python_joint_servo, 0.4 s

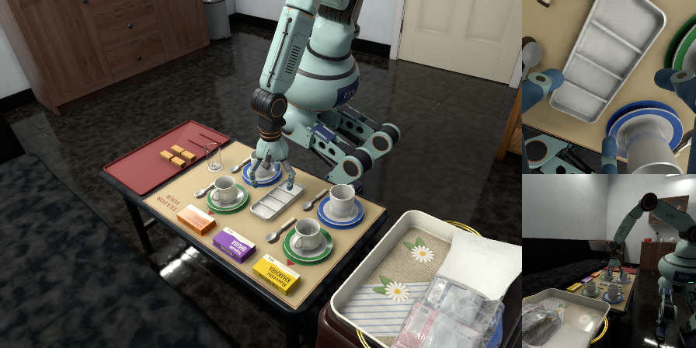R joints 74 52 96 28 30 81, 110 -514 504, 0 -1 -100, -100 -2 0, 99, tips 0 -57 147, 49 29 147, -50 29 147. Torso joints 23. Base. Camera 741 -1175 1240, -57 55 -62, 74 67 -8
arm.servo_j([1.291, 0.911, 1.682, 0.484, 0.520, 1.410])
arm.gripper.move(0.099)
arm.move_thumb(0.000, -0.057, 0.147)
arm.move_index(0.049, 0.029, 0.147)
arm.move_middle(-0.050, 0.029, 0.147)
torso.move(0.023)
base.move(0.000, 0.000, 0.000)

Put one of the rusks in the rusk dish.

arm.servo_j([1.449, 0.809, 1.736, 0.438, 0.604, 1.023])
arm.gripper.move(0.073)
arm.move_thumb(0.000, -0.049, 0.146)
arm.move_index(0.035, 0.020, 0.147)
arm.move_middle(-0.036, 0.021, 0.147)
